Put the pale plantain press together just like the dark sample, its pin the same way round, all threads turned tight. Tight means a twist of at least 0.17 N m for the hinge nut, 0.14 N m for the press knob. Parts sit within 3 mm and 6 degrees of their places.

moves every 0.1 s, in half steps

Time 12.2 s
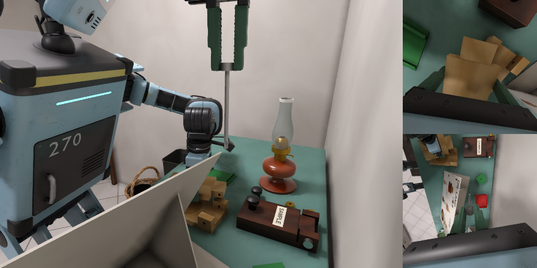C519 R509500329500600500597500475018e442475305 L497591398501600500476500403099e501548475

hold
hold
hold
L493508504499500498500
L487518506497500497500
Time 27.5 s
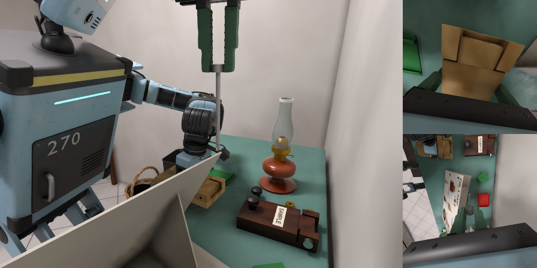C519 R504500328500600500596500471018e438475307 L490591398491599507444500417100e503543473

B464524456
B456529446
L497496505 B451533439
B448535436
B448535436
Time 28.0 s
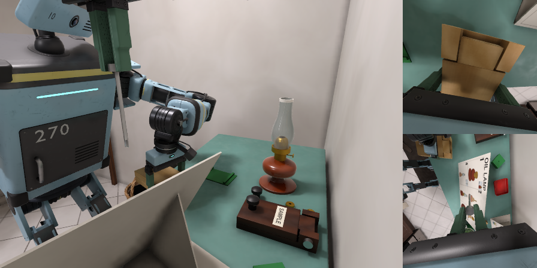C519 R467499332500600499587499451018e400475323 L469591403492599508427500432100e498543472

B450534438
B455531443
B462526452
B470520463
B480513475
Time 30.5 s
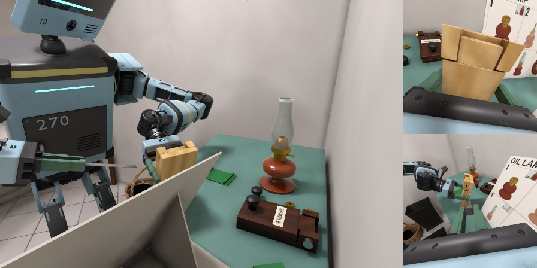C519 R437549357580530551555494417018e317531326 L482573387549542424416500446100e496547495

R496552514527502471500 L496510478462500478500
R496554514527502471500 L500506479465500479500
R496550514527502471500 L503498482467502479500
R497536509519502480500 L503498489477502484500
L501498496490500493500
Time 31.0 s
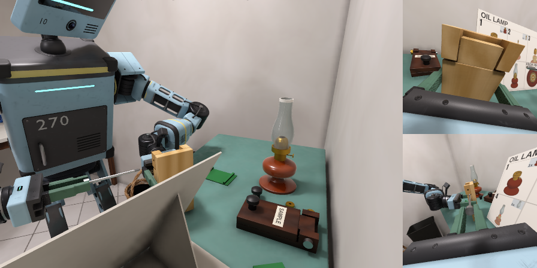C519 R436561360585500553553500415018e313557335 L482574383553512416415500447100e491558497

R499500502501500498500
hold
hold
hold
L500500500
R500500500 L498502501
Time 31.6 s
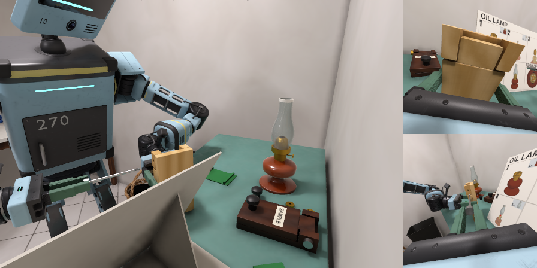C519 R436561360585500553553500415018e313558336 L482575382553511416415500447100e491559496

L498502501
L500502500
L500504500498500499500
L501504502
L501504502
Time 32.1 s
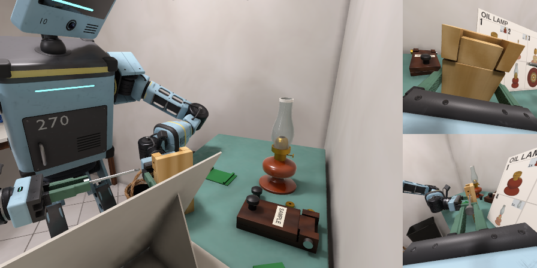C519 R436561360585500553553500415018e313558336 L482576383553510416415500447100e490560497

L500502500
L498502501
L498502501
L498506501
L500498500500500500500
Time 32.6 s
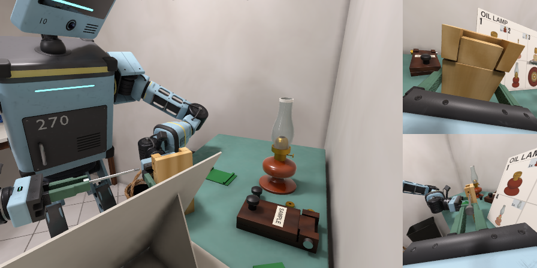C519 R436561360585500553553500415018e313558336 L482577383553510416415501447100e490560497

hold
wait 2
L500498500498500501500
hold
L500500500500500500510
L500500500501500502506
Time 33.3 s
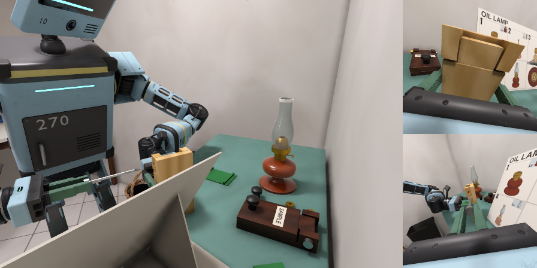C519 R436561360585500553553500415018e313558336 L482576383553510416415501447107e490560497

hold
hold
L500500500500500500460
L500500500500500500460
L500500500500500500490
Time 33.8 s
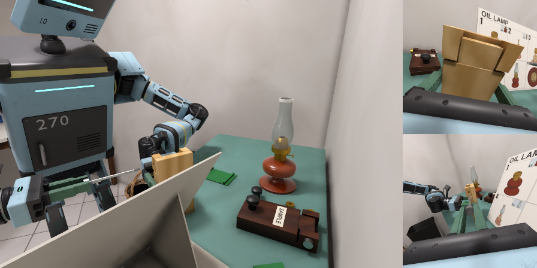C519 R436561360585500553553500415018e313558336 L482576383553511416415500447100e490560497

L500500500500500500490
L500500500500500500490
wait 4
R507498508
R513496515
R520498519500502500500e516514506
R522498517e519522509
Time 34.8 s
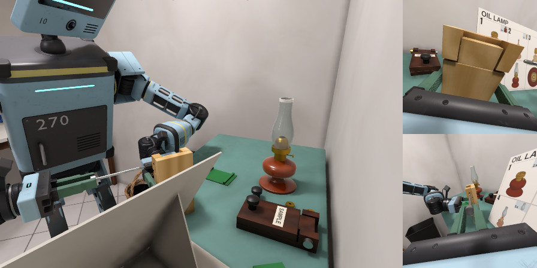C519 R439560364585500552552500415018e315559336 L482576383553511416415500447100e490560497

R517498514e517518508
R513500509e512512505
hold
R502500501
hold
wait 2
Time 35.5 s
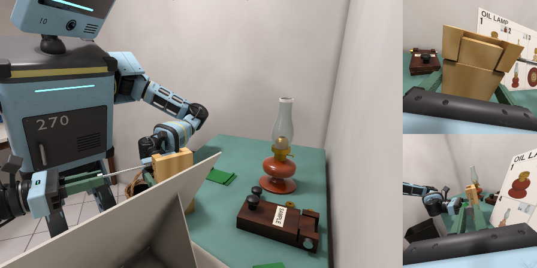C519 R442560365585500552552500415018e318562337 L482576383553511416415500447100e490560497

R503500503
R506500507
R508500506
R507500504
R507500504
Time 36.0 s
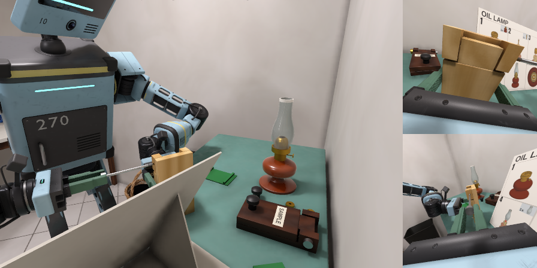C519 R443560366585500552552500415018e320562337 L482576383553511416415500447100e490560497

R507498504
R507498502499500502500
R506496500497498503500
R506496500497496503500
R508496500497494505500
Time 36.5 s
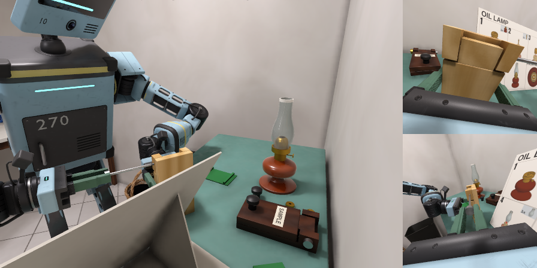C519 R445560367584503554554500416018e322561336 L482576383553511416415500447100e490560497

R508496500497494505500
R506496500497494505500
R504498501497494505500
R505498503
R506500505
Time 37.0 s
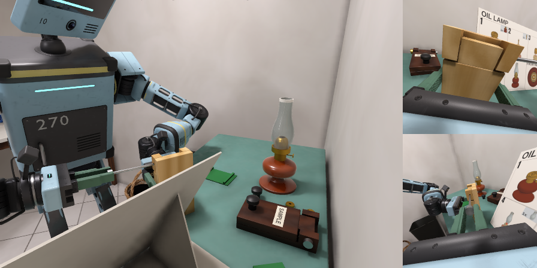C519 R447559367582507557557500418018e325557334 L482576383553511416415500447100e490560497

R506500507500498500500
R506500507
R506500507
R506500505
R506500505500500500500
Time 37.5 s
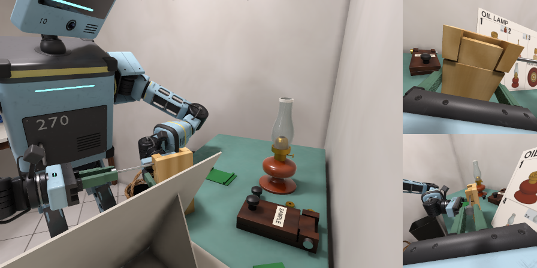C519 R449559368582507557558500418018e327557334 L482576383553511416415500447100e490560497

R504502505501502498500
R504502505503504495500
R501502504503504495500
R503500503
R506502505501502498500
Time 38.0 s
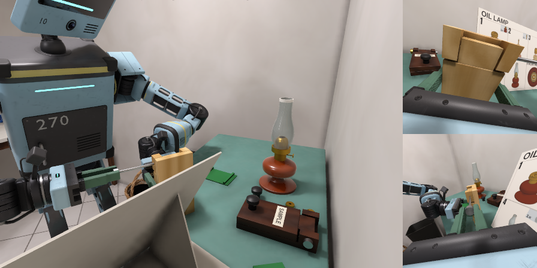C519 R449559369583504555555500417018e327560335 L482576383553511416415500447100e490560497

R508500506
R508500506
R507500504
R507500504
R507500504
